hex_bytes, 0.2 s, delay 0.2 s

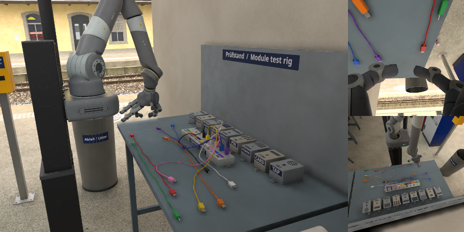R -168 426 1455, -21 89 41, -94 -7 -32, 28, tips 0 -27 158, 30 124 157, 0 24 160, -30 125 157. Base. Camera 554, -1 28 96, 100 3 0

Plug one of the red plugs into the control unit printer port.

81E9189A57E87A07DAD1D800800800800800800800800800800800800800800800
